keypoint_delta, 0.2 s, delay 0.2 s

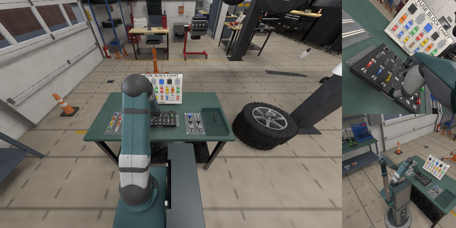R -121 729 634, 0 100 0, 3 0 100, 21, tips 17 22 107, 17 72 108, 7 44 74. Base. Head -90 47. Camera 817, 0 73 69, 100 0 0

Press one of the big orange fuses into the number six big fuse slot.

R500500500500500504500500495t500500500i500500500m500499499 B620500501
